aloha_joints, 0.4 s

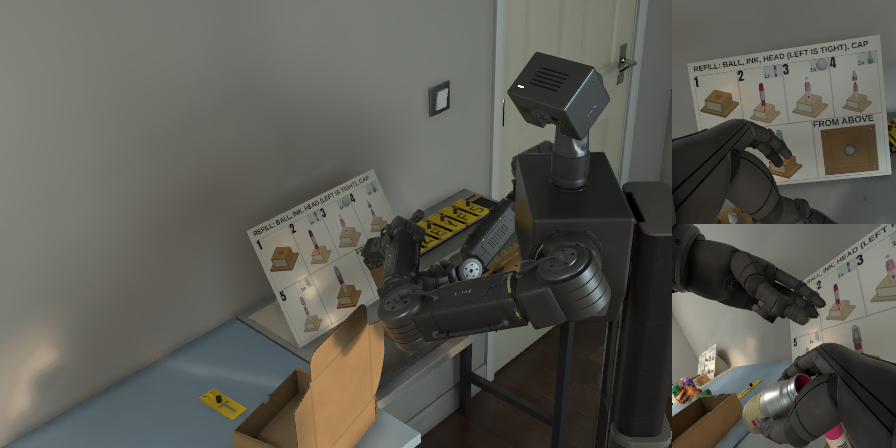R joints -29 64 -25 112 62 31 50, 378 -243 110, 45 85 -29, 89 -40 23, 33, tips 13 16 104, 17 62 105, 4 62 105, -10 56 102, -23 57 92. L joints 64 -11 -89 83 33 -55 89, 397 -307 183, -21 -48 -85, -92 40 0, 43, tips 12 -12 105, 20 -67 105, 5 -67 105, -8 -34 55, -18 -33 50. Torso joints 855. Base. Camera 313 1411 1245, 10 -87 -49, -100 -8 -6
[1.115, -0.196, -1.545, 1.441, 0.581, -0.960, 1.553, 0.54, 0.012, -0.012, 0.105, 0.020, -0.067, 0.105, 0.005, -0.067, 0.105, -0.008, -0.034, 0.055, -0.018, -0.033, 0.050, -0.504, 1.115, -0.433, 1.951, 1.078, 0.549, 0.873, 0.41, 0.013, 0.016, 0.104, 0.017, 0.062, 0.105, 0.004, 0.062, 0.105, -0.010, 0.056, 0.102, -0.023, 0.057, 0.092, 0.855, 0.000, 0.000, 0.000]

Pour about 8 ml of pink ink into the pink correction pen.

[1.115, -0.196, -1.545, 1.441, 0.581, -0.960, 1.553, 0.54, 0.012, -0.011, 0.105, 0.020, -0.068, 0.105, 0.005, -0.067, 0.105, -0.008, -0.034, 0.055, -0.017, -0.033, 0.050, -0.500, 1.115, -0.438, 1.948, 1.073, 0.554, 0.883, 0.22, 0.014, 0.035, 0.100, 0.017, 0.051, 0.103, 0.004, 0.055, 0.103, -0.010, 0.055, 0.102, -0.023, 0.057, 0.092, 0.855, 0.000, 0.000, 0.000]
